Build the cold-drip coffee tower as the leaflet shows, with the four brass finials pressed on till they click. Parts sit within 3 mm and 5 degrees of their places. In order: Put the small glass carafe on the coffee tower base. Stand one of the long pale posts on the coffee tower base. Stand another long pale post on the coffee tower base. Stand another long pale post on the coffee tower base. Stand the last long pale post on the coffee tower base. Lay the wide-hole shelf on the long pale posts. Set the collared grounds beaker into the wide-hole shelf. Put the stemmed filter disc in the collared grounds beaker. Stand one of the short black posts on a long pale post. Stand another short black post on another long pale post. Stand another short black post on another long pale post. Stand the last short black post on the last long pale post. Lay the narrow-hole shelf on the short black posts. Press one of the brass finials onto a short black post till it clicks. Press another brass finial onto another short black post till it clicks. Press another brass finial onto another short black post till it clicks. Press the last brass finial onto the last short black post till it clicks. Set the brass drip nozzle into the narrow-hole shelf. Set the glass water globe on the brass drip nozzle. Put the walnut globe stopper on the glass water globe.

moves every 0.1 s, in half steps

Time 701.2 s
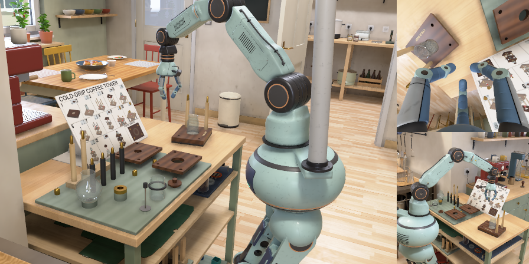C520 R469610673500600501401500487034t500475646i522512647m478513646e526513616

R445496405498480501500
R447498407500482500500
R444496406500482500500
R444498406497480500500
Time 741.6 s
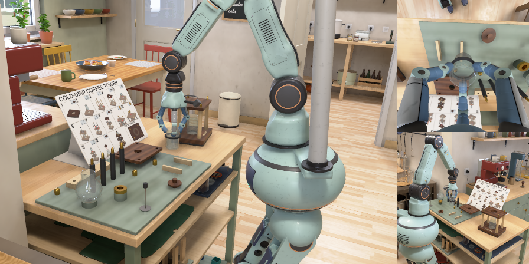C520 R484620593500600499419499441041t500472646i525515646m475515646e538492579

R517468600502524499500
R516466598503524500500
R516466601503524500500
R516468601502522499500
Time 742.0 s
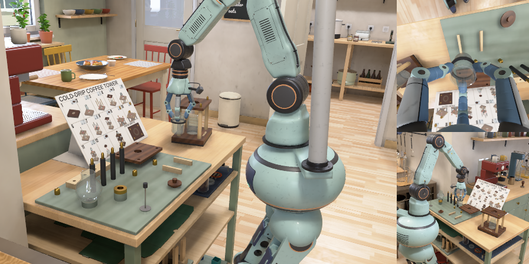C520 R487613615500600499410499456041t500472646i525515646m475515646e543491585

R517468600502522499500
R517468603502524499500
R516468601502524499500
R516468601502522499500
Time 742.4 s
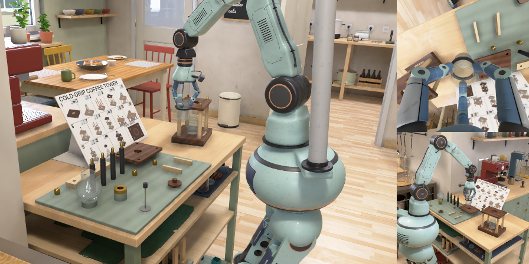C520 R491606637500600499404500473041t500472646i525515646m475515646e545491592

R517468603502522499500
R518472601502524499500
R518476601503524500500
R518482604503524500500
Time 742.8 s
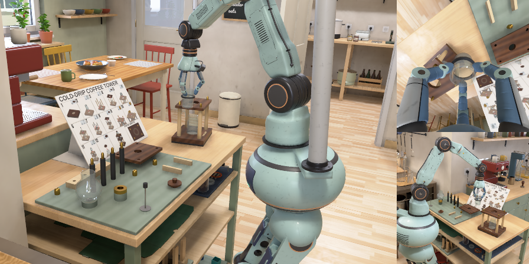C520 R495600660500600499400500490041t500472646i525515646m475515646e544494601

R517488603502524499500
R515490604502524499500
R517492603502524499500
R518494594501522502500
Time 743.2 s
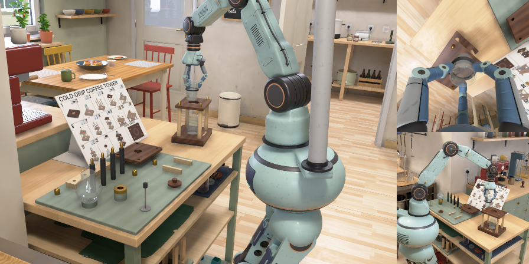C520 R498598682500600499400500508041t500472646i525515646m475515646e542501614

R515498581501518502500
R509508562503514500500
R506518542502510499500
R505520522
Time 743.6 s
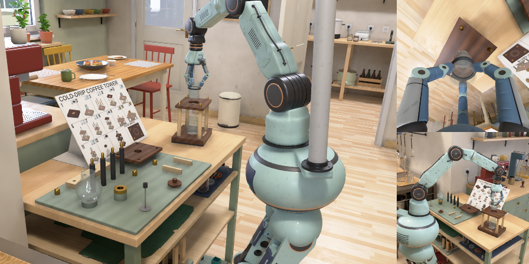C520 R500600694500600499402500518041t500472646i525515646m475515646e541508623

R501518507
R500510500
R499504498501500502500
hold
